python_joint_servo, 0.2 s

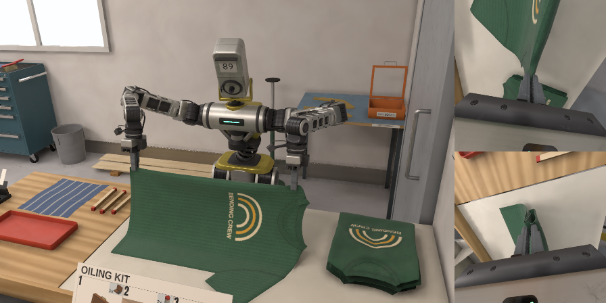R joints 127 45 -119 87 -70 83 -54, 515 -266 1056, 17 0 -99, -99 -1 -17, 6. L joints 125 54 -116 82 -75 87 -66, 511 355 1056, 17 1 -99, -99 -1 -17, 4. Torso joints 370. Base. Camera 1726 554 1729, -86 -31 -40, -32 95 -4
right.servo_j([2.217, 0.777, -2.076, 1.511, -1.228, 1.441, -0.951])
right.gripper.move(0.006)
left.servo_j([2.190, 0.949, -2.032, 1.435, -1.310, 1.527, -1.145])
left.gripper.move(0.004)
torso.move(0.370)
base.move(0.000, 0.000, 0.000)

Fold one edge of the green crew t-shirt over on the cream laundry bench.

right.servo_j([2.222, 0.800, -2.081, 1.558, -1.240, 1.432, -0.926])
right.gripper.move(0.008)
left.servo_j([2.193, 0.975, -2.035, 1.480, -1.321, 1.520, -1.125])
left.gripper.move(0.001)
